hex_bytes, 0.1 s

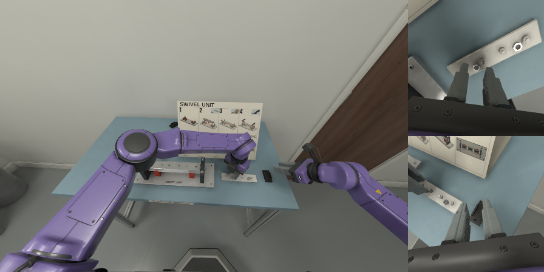R 325 509 317, -41 71 58, 81 0 58, 24. L 137 574 324, 0 100 0, 73 0 -69, 27. Base. Camera 1481, 0 71 71, 100 0 0

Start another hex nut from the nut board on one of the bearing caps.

800800800800800800BED7FB7F780C8008018D6B6A800800800
